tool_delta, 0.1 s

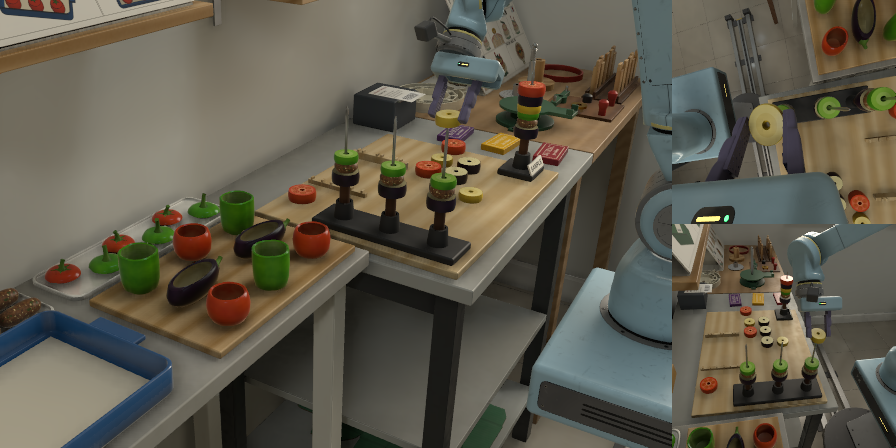R 164 384 1173, -32 79 -52, -85 1 53, 38. Camera 636, 1 45 90, 100 -2 0

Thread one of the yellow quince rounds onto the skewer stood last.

R487500517500500500499
